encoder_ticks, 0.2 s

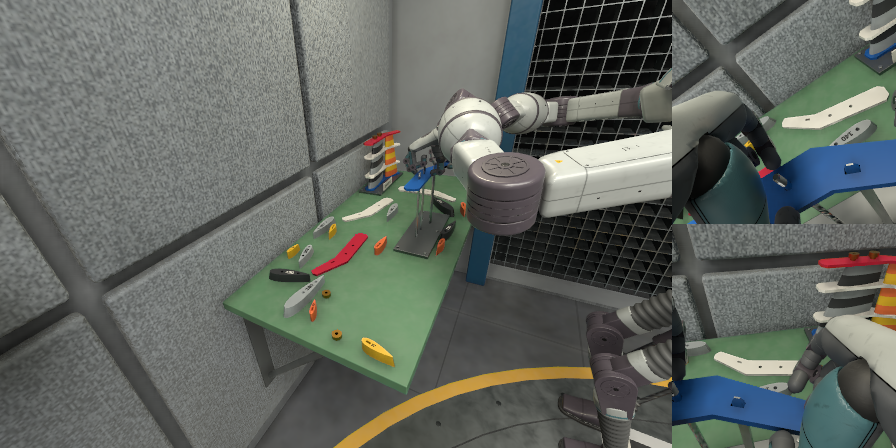R joints 92 53 -70 126 38 -76 109, 707 -101 1029, 22 47 -86, 90 -43 0, 26, tips 24 26 133, 25 91 135, 8 54 93. L joints 104 34 -76 110 49 -89 71, 741 16 1037, -2 0 -100, -100 1 2, 27, tips 24 -26 134, 25 -90 136, 8 -56 79. Torso joints 457. Base. Camera 462 1007 1422, 48 -73 -49, -85 -51 -8
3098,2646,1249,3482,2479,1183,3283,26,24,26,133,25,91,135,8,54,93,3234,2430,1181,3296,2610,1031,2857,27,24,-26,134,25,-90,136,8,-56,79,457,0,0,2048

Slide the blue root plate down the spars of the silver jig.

3097,2646,1249,3482,2479,1183,3283,22,24,30,133,25,86,135,8,54,92,3234,2430,1181,3296,2611,1031,2856,12,26,-49,126,29,-66,126,8,-55,80,457,0,0,2048
